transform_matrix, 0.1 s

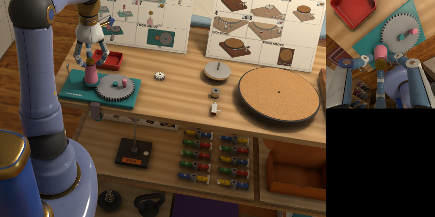R 420 -14 127, -1 1 -100, -91 -41 0, 40, tips 0 -28 146, 24 14 147, -24 14 146. Base. Camera -631 -345 966, 72 5 -69, 14 -99 8
matrix: 0.413 -0.911 -0.007 0.420 -0.911 -0.413 0.005 -0.014 -0.008 0.004 -1.000 0.127; gripper: 0.040; thumb: 0.000 -0.028 0.146; index: 0.024 0.014 0.147; middle: -0.024 0.014 0.146
base: 0.000 0.000 0.000

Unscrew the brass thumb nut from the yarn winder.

matrix: 0.413 -0.911 -0.007 0.419 -0.911 -0.413 0.006 -0.014 -0.008 0.004 -1.000 0.127; gripper: 0.031; thumb: 0.000 -0.024 0.146; index: 0.020 0.011 0.147; middle: -0.020 0.012 0.146
